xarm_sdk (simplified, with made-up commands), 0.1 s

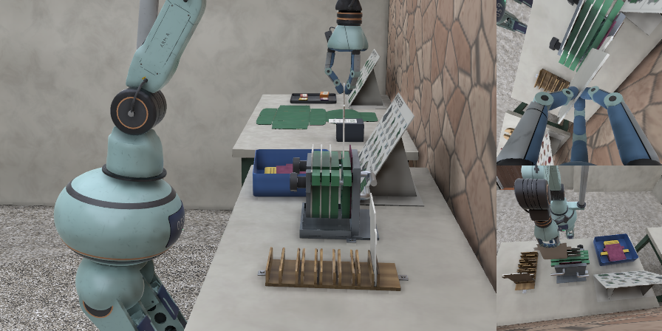R 492 -8 1182, -3 0 -100, 100 0 -3, 1, tips 0 -10 147, 7 5 145, -6 4 146. Base. Camera 455 -1629 1429, -12 96 -26, 99 12 -1
arm.set_servo_cartesian([492.0, -7.8, 1182.3, -178.2, 0.2, 90.1])
arm.set_gripper_position(8)
arm.move_thumb(0.0, -9.9, 146.8)
arm.move_index(6.9, 4.8, 145.4)
arm.move_middle(-6.4, 4.5, 146.2)
base.move(0.0, 0.0, 0.0)

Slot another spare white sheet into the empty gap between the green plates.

arm.set_servo_cartesian([491.5, 43.6, 1181.8, -178.1, -0.2, 90.1])
arm.set_gripper_position(0)
arm.move_thumb(0.0, 0.5, 141.5)
arm.move_index(1.3, -1.8, 141.4)
arm.move_middle(0.9, -4.9, 140.2)
